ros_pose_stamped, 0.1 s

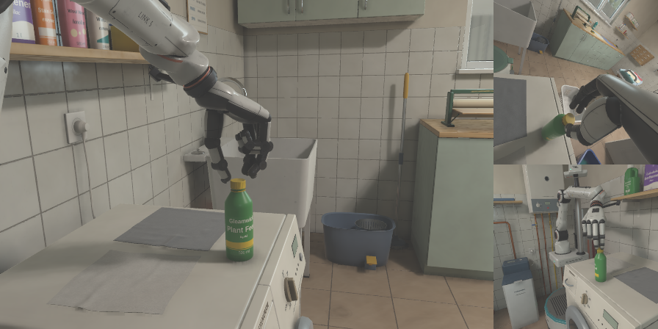R 87 663 195, 3 4 -100, 66 75 5, 37, tips 21 38 176, 34 96 178, 9 96 177, -14 57 93, -31 56 84. Camera 300 -109 394, -24 94 -23, 97 24 -2
pose: {position: {x: 0.0868, y: 0.6629, z: 0.1945}, orientation: {x: 0.354, y: 0.935, z: 0.024, w: 0.005}}
gripper: {position: 0.0369}
thumb: {thumb_x: 0.0215, thumb_y: 0.0377, thumb_z: 0.1763}
index: {index_x: 0.0336, index_y: 0.0956, index_z: 0.1779}
middle: {middle_x: 0.0089, middle_y: 0.0961, middle_z: 0.1775}
ring: {ring_x: -0.0141, ring_y: 0.0571, ring_z: 0.0928}
little: {little_x: -0.0307, little_y: 0.0555, little_z: 0.0838}

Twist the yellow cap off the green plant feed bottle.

pose: {position: {x: 0.0866, y: 0.6628, z: 0.1812}, orientation: {x: 0.427, y: 0.904, z: 0.023, w: 0.012}}
gripper: {position: 0.0402}
thumb: {thumb_x: 0.0215, thumb_y: 0.0356, thumb_z: 0.1770}
index: {index_x: 0.0336, index_y: 0.0973, index_z: 0.1785}
middle: {middle_x: 0.0089, middle_y: 0.0971, middle_z: 0.1782}
ring: {ring_x: -0.0141, ring_y: 0.0572, ring_z: 0.0934}
little: {little_x: -0.0304, little_y: 0.0557, little_z: 0.0842}
